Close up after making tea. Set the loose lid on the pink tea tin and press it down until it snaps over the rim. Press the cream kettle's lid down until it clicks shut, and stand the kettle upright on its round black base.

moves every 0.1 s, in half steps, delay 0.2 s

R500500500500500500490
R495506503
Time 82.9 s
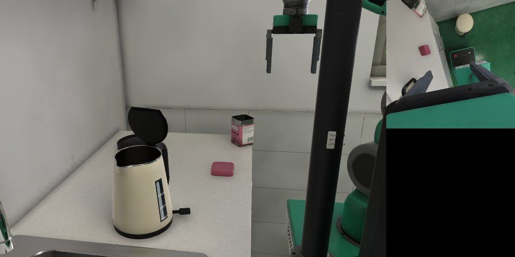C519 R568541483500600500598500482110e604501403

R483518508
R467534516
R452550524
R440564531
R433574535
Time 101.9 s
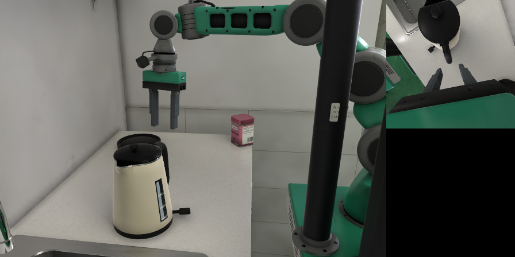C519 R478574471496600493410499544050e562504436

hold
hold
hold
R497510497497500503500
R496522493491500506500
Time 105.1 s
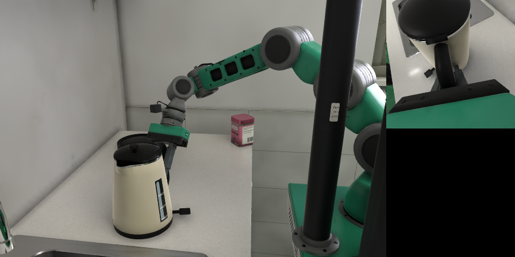C519 R471608456474581447410500544024e555520453

R500482498
R500466498
R500454498
R500456500
R503462503
R502472501
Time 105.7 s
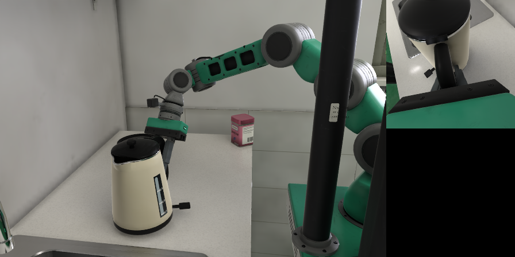C519 R471603455476583449410501543024e555518452

hold
R503494497
R502494500491500504500
R502492500
hold
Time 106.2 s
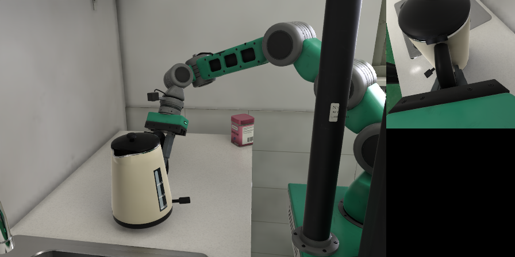C519 R471600456476583449410500543024e556517452

hold
R503492497493500506500
hold
R501492506491504504500
R499490515492510502500
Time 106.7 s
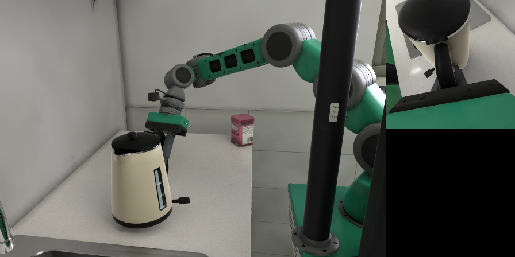C519 R471600456475582448410500543024e556518453

R495490530493518504500
R493488539495522503500
R494486549493528504500
R490488558493532504500
R488486567493536504500
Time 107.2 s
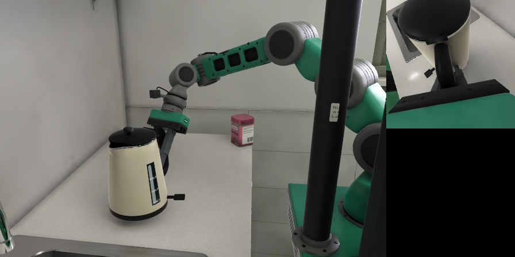C519 R469599463468581451417501555024e558517454

R488484569495536503500
R487484571495538503500
R489484571495538505500
R489484571495538505500
R489486571495538505500
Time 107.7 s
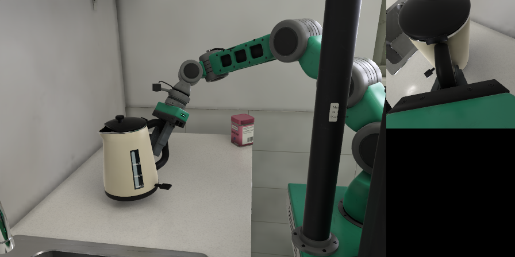C519 R466598481454581464440502580024e561516455

R489486571497538505500
R489484571498536507500
R489484571498536507500
R487484573498538507500
R488486575498538507500
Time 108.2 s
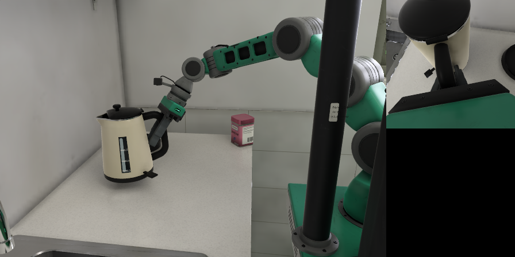C519 R463597499446582482471502596024e563515456

R489486571498538509500
R489486573500538508500
R491484572500536506500
R491484570500536506500
R489486573502536508500
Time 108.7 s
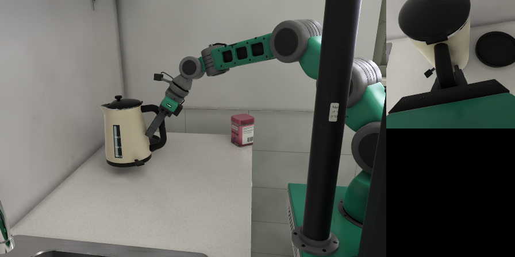C519 R459597518443582502507502600024e562516457

R490486575502538510500
R491486572502538508500
R492486574502538508500
R489486573504536507500
R489486571504534509500
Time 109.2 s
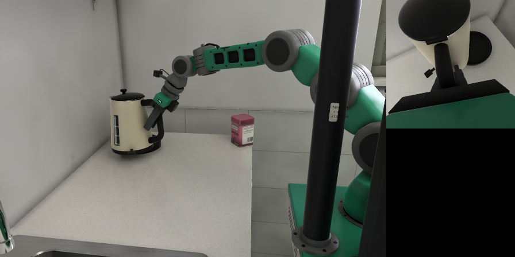C519 R457597537449583520541503591024e558522459

R492486566504534509500
R494486557506528507500
R491484548506522507500
R492484535506516509500
R494484524506510509500
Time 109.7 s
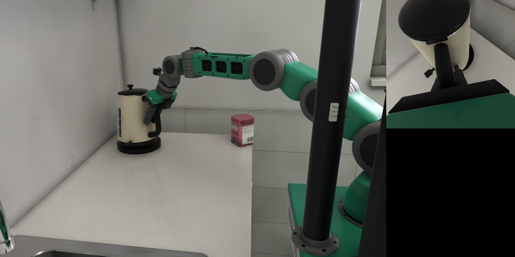C519 R455598553459584535567502574024e550538463

R497482513
R496484507505502505500
hold
hold
hold
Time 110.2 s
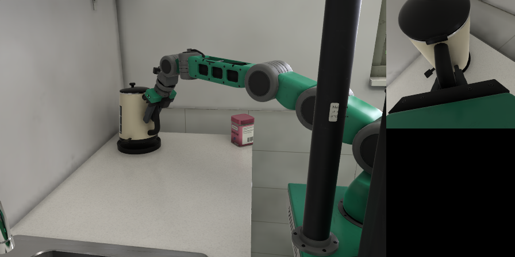C519 R455597557460583538571503570024e548542464

hold
hold
R497492503
R499498504506500507500
R499504504
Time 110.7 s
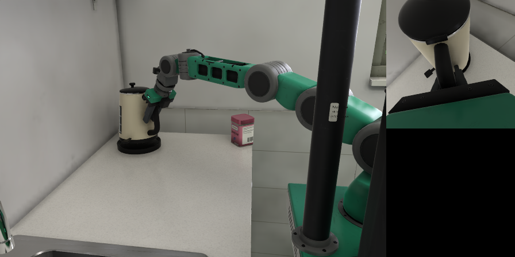C519 R455597556460583538571503570024e548542464

R499500504
R499494502
hold
R497488503510500506500
R497488503512500507500
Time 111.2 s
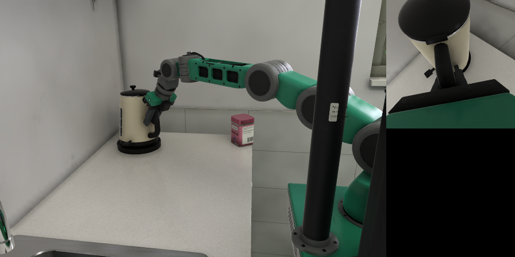C519 R455600557459583538571503570024e549541464

hold
hold
hold
R499488502508500506500
R496488501510500506500
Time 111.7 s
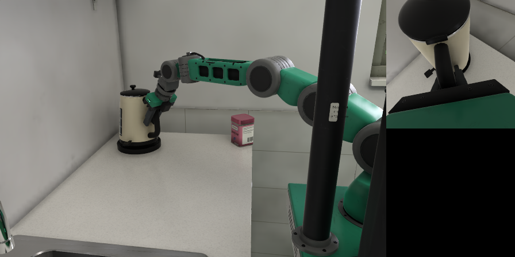C519 R455600557459582540571502570024e549539463

R497492503
R495500505
R497506505
R499506504
R498504500
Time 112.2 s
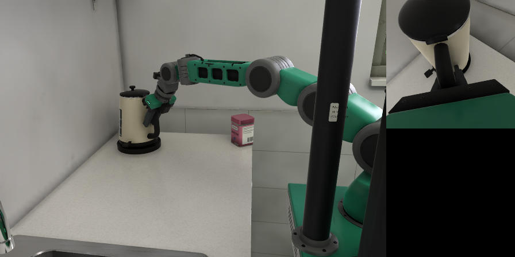C519 R454602557458581542571500570024e549539463

R499502502
R499498502
hold
hold
R497502503500500500518
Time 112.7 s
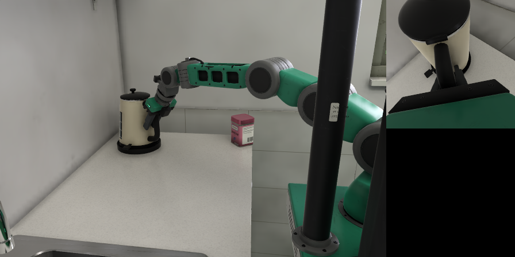C519 R454604558458580542571500570024e548540463

hold
hold
hold
hold
hold
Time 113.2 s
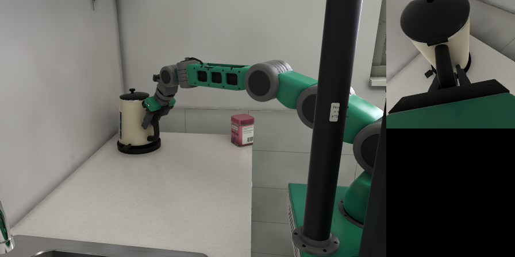C519 R454604558458580542571500570037e548541464

R505498495
R510486489
R517472484
R525456475
R534444465
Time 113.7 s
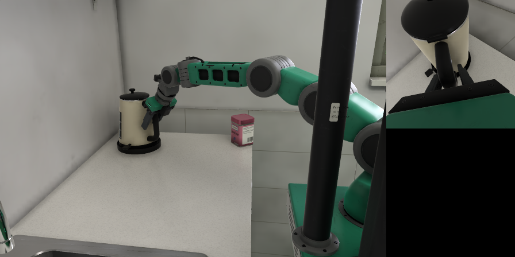C519 R455603557458580542571500570042e549538463

R543432456
R550434451
R554442445
R554452445
R549458449
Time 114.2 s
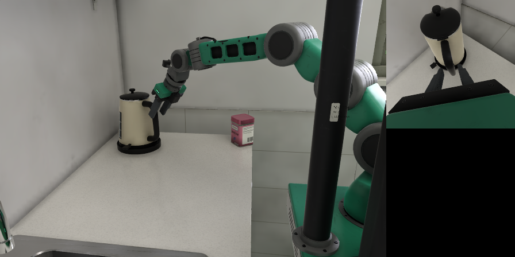C519 R465588547457580543571500570042e557518454

R538468462
R526480473
R517490484
hold
R502498500
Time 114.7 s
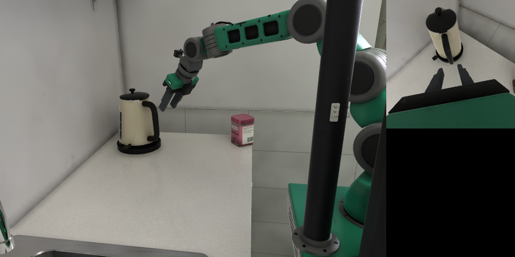C519 R475579537458580543571500570042e568504444

hold
hold
hold
hold
hold
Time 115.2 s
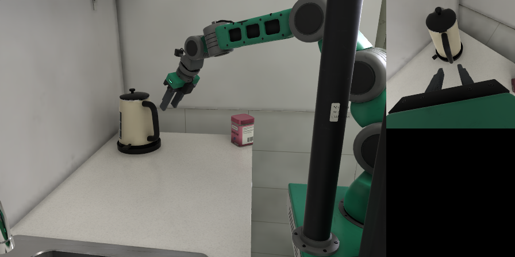C519 R476579536458580542571500570042e568503443

hold
hold
hold
hold
hold
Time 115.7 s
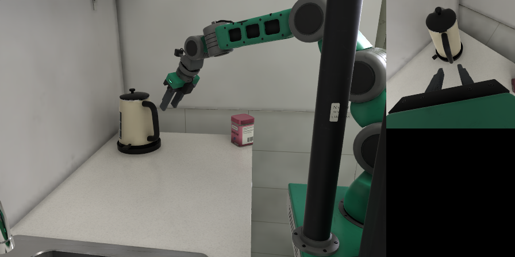C519 R476579536458580542571500570042e568503443

done
